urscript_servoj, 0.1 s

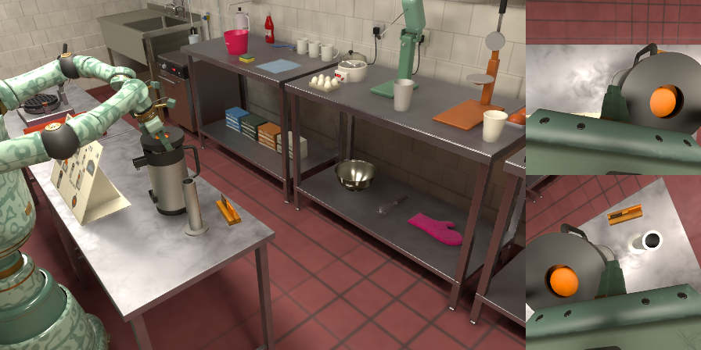R joints 98 -4 -86 51 -134 98 16, 619 37 292, 32 5 -95, 16 -99 0, 0. L joints 108 36 -100 91 -127 95 39, 581 201 292, 33 8 -94, 19 -98 -1, 0. Torso joints 368. Base. Camera 679 -1271 925, 16 84 -52, 97 -23 -6
servoj([1.7147, -0.0665, -1.4935, 0.8910, -2.3396, 1.7167, 0.2760]) # right
rq_move(255) # right
servoj([1.8821, 0.6246, -1.7538, 1.5878, -2.2206, 1.6569, 0.6767]) # left
rq_move(255) # left
set_torso([0.368])
set_base([0.000, 0.000, 0.0000])

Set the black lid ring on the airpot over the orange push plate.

servoj([1.7077, -0.0607, -1.4901, 0.9237, -2.3389, 1.7137, 0.2966]) # right
servoj([1.8753, 0.6329, -1.7478, 1.6149, -2.2243, 1.6473, 0.6934]) # left
rq_move(254) # left
set_base([0.000, 0.000, -0.0002])
